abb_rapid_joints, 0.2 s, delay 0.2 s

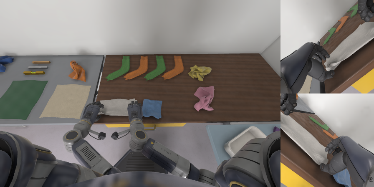R joints -32 -8 -27 98 -60 -58 64, 380 43 835, 44 0 -90, 89 18 43, 40, tips 15 19 125, 21 74 125, 4 74 125, -13 75 122, -28 77 109. L joints 73 -36 -20 113 52 -59 -92, 378 238 835, 43 0 -90, -89 17 -43, 40, tips 15 -19 124, 21 -74 125, 4 -74 125, -13 -75 122, -28 -77 109. Torso joints 623. Base. Head 0 57. Camera 101 0 1470, 54 0 -84, 0 -100 0
T_ROB_R: MoveAbsJ [-32.0,-7.6,-27.4,98.0,-59.6,-57.6,63.9], vmax, fine, tool0;
T_ROB_R: g_MoveTo 40.4;
T_ROB_R: Set_thumb [15.2,18.9,124.5];
T_ROB_R: Set_index [20.8,74.3,125.1];
T_ROB_R: Set_middle [4.5,74.4,124.9];
T_ROB_R: Set_ring [-12.8,74.8,121.6];
T_ROB_R: Set_little [-27.9,77.0,109.4];
T_ROB_L: MoveAbsJ [73.3,-36.4,-20.5,113.4,52.2,-59.1,-91.5], vmax, fine, tool0;
T_ROB_L: g_MoveTo 40.2;
T_ROB_L: Set_thumb [15.1,-19.0,124.2];
T_ROB_L: Set_index [20.7,-74.2,125.4];
T_ROB_L: Set_middle [4.2,-74.3,125.0];
T_ROB_L: Set_ring [-12.7,-75.0,121.8];
T_ROB_L: Set_little [-27.7,-77.0,109.3];
Set_torso [622.6];
Set_base [0.0,0.0,0.0];
Set_head [-0.1,57.4];

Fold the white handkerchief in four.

T_ROB_R: MoveAbsJ [-31.7,-7.1,-27.3,101.2,-55.8,-59.4,59.1], vmax, fine, tool0;
T_ROB_R: g_MoveTo 40.8;
T_ROB_R: Set_thumb [15.2,18.6,124.3];
T_ROB_R: Set_index [20.8,74.2,125.0];
T_ROB_R: Set_middle [4.0,74.1,125.7];
T_ROB_R: Set_ring [-12.6,75.2,121.7];
T_ROB_R: Set_little [-27.6,76.4,109.5];
T_ROB_L: MoveAbsJ [73.5,-36.4,-22.3,117.0,48.0,-60.6,-86.4], vmax, fine, tool0;
T_ROB_L: g_MoveTo 40.3;
T_ROB_L: Set_thumb [15.0,-18.4,123.9];
T_ROB_L: Set_index [20.8,-74.7,125.0];
T_ROB_L: Set_middle [4.3,-74.7,125.0];
T_ROB_L: Set_ring [-12.6,-75.1,121.8];
T_ROB_L: Set_little [-28.0,-77.1,108.8];
Set_base [-0.2,0.2,0.0];
